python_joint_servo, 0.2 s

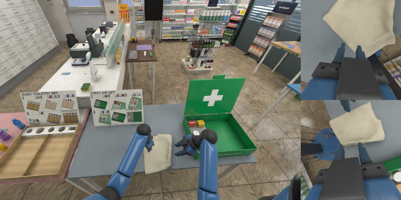R joints 17 -2 118 36 -112 -80, 426 -195 936, 15 52 -84, 98 -22 3, 45. L joints -29 16 90 2 -101 -21, 487 -15 868, 5 -7 -100, -76 -65 0, 36. Torso joints 717. Base. Camera 113 -7 1649, 73 -6 -68, -8 -100 0
right.servo_j([0.293, -0.031, 2.057, 0.621, -1.961, -1.392])
right.gripper.move(0.045)
left.servo_j([-0.501, 0.274, 1.565, 0.032, -1.759, -0.359])
left.gripper.move(0.036)
torso.move(0.717)
base.move(0.000, 0.000, 0.000)

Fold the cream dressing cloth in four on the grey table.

right.servo_j([0.349, -0.019, 2.056, 0.680, -1.961, -1.365])
left.servo_j([-0.484, 0.323, 1.484, 0.021, -1.723, -0.231])
